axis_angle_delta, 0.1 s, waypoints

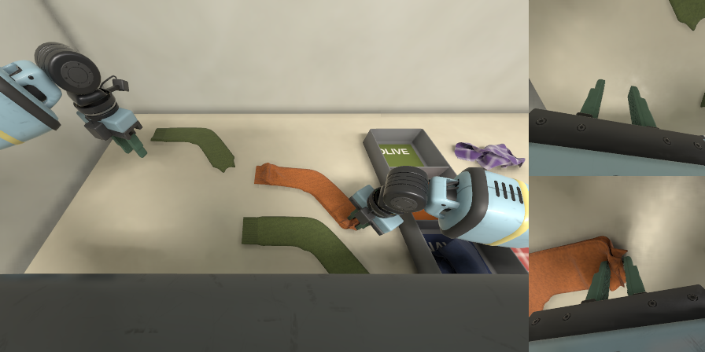R 391 -266 815, 9 6 -99, -86 -50 -11, 22. L 523 344 974, 1 -1 -100, -33 -94 1, 36. Base. Head 0 54. Camera 166 0 1346, 59 0 -81, 0 -100 0

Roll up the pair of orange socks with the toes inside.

right position: 0.3 0.2 -0.2; rotation: -0.87 -0.18 0.46 0.2; gripper: 1.2
left position: 0.0 0.0 0.0
base: 0.0 0.0 0.0
head: 0.0 -0.7
